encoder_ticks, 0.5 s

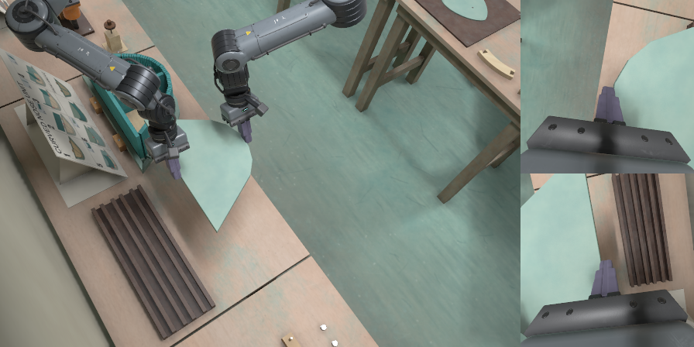R joints 74 30 -83 88 -69 -25 -66, 584 -102 218, 34 14 -93, 45 -89 3, 0. L joints 94 14 -113 102 -79 -20 27, 484 97 218, 32 20 -93, 46 -89 -3, 0. Torso joints 560. Base. Camera 1179 -65 1295, -47 15 -87, 13 99 10
2890,2386,1098,3052,1268,1762,1298,0,3121,2209,763,3212,1152,1825,2350,0,560,0,0,2048

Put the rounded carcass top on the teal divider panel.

2889,2385,1103,3058,1273,1773,1297,0,3123,2210,768,3214,1163,1818,2348,0,560,-119,-77,2047
